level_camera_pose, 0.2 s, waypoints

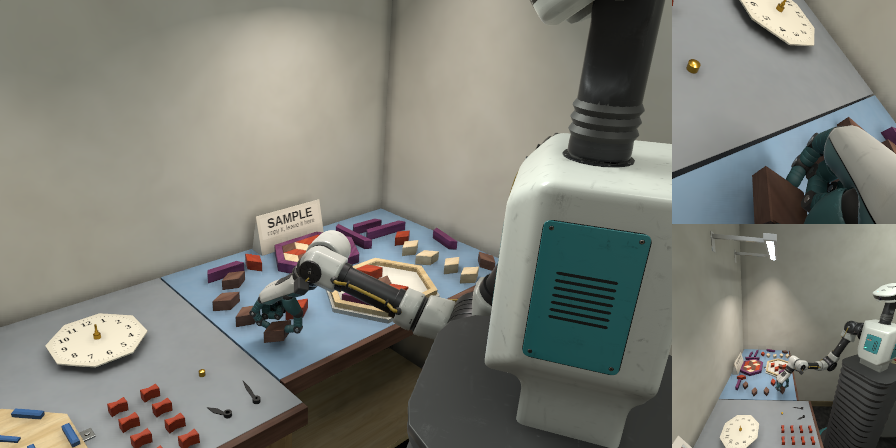R -109 699 1054, -1 100 0, -95 0 31, 19, tips 17 23 107, 17 69 108, 7 44 69, -9 40 61, -21 39 56. Base. Camera 730, 1 39 92, 100 -2 0
R473675513499600500405500531019t500500500i500500500m500500500r500500500l500500500 B500500500

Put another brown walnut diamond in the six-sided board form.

R475668513499600500404500527004t500506498i501493498m500500497r500500497l501500499
